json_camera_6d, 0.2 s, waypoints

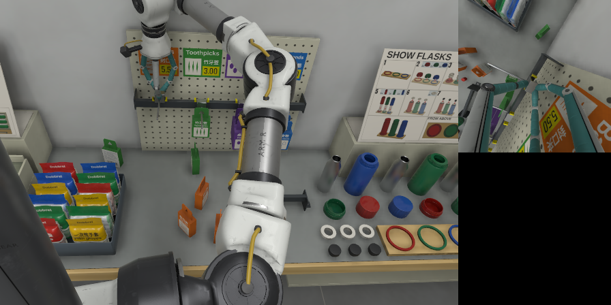R -205 -183 1029, -9 59 80, -6 -81 59, 9, tips 0 -22 199, 4 4 200, -5 4 199. Base. Camera 925, 9 -69 -72
{"arm": {"position": [-0.205, -0.183, 1.029], "rotation": [-0.994, -0.004, -0.109, -0.061, -0.809, 0.585], "gripper": 0.009, "thumb": [0.000, -0.022, 0.199], "index": [0.004, 0.004, 0.200], "middle": [-0.005, 0.004, 0.199]}, "base": [0.000, 0.000, 0.000]}

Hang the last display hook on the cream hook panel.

{"arm": {"position": [-0.206, -0.181, 1.033], "rotation": [-0.994, -0.005, -0.109, -0.060, -0.810, 0.583], "gripper": 0.011, "thumb": [0.000, -0.007, 0.194], "index": [-0.014, -0.008, 0.191], "middle": [0.011, -0.007, 0.192]}, "base": [0.000, 0.000, 0.000]}
